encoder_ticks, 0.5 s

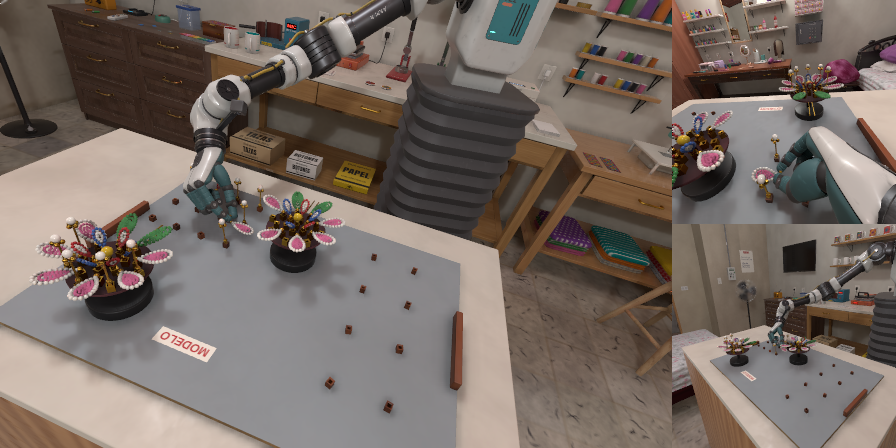R joints 15 50 55 99 -47 -11, 480 -542 49, 30 61 -73, 91 -42 2, 0, tips 15 39 124, 17 55 125, 7 43 71, -10 40 63, -21 40 57. Torso joints 459. Base. Camera 1015 -361 475, -80 5 -60, -7 98 16
2215,2622,2670,3169,1508,1921,0,15,39,124,17,55,125,7,43,71,-10,40,63,-21,40,57,459,0,0,2048

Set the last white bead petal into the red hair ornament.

2215,2649,2846,2985,1464,2107,0,15,41,123,17,52,124,7,43,71,-10,40,63,-21,40,57,459,0,0,2048
